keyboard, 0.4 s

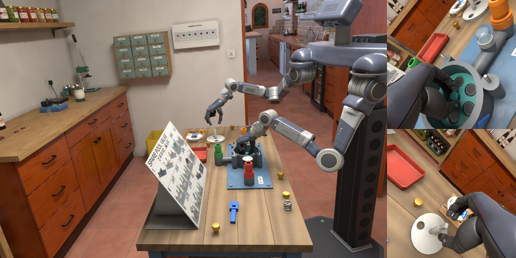R 72 548 1579, 0 100 0, -100 0 -5, 36, tips 15 21 124, 24 72 125, 7 72 125, -10 40 66, -22 39 59. L 199 616 1257, -1 100 1, 84 2 -55, 12, tips 15 -32 124, 24 -60 126, 6 -59 126, -10 -43 56, -22 -42 51. Base. Camera 659, -3 34 94, 100 10 0

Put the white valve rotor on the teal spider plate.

R> f33 s1 x9 thumb 0 4 -1 index 0 -3 0 middle 0 -3 -1 L> x12
